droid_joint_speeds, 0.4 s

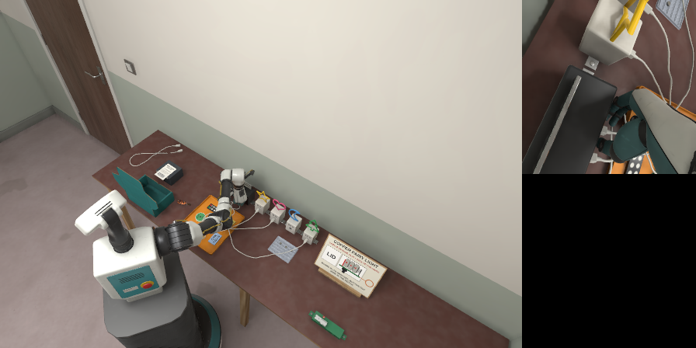R joints 30 37 57 32 -99 139, 442 -543 47, 46 27 -85, -81 -26 -52, 27, tips 15 26 124, 24 68 125, 6 68 125, -10 40 65, -21 39 59. Torso joints 412. Base. Camera -670 -229 1617, 60 -25 -76, -34 -94 4

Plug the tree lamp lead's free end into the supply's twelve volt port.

[-0.11, 0.09, 0.22, 0.13, -0.11, 0.09, 0.72, -0.001, 0.003, -0.001, -0.001, -0.003, 0.000, 0.001, -0.003, -0.002, 0.000, 0.000, 0.000, 0.000, 0.000, 0.000, 0.000, 0.000, 0.000, 0.000]
